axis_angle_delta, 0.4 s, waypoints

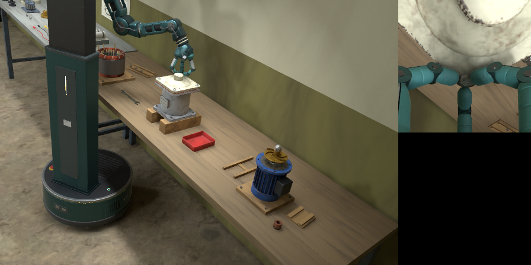R 100 -485 225, 0 -1 -100, 10 99 -1, 18, tips 0 -17 136, 15 9 136, -15 9 136. Base. Camera -1611 -1150 986, 82 25 -51, 37 -92 13

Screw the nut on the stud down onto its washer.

position: 0.0 0.2 0.0; rotation: 0.02 0.00 -1.00 27.2; gripper: 1.7; thumb: 0.0 0.1 0.0; index: 0.0 0.0 0.0; middle: 0.0 0.0 0.0
base: 0.0 0.0 0.0
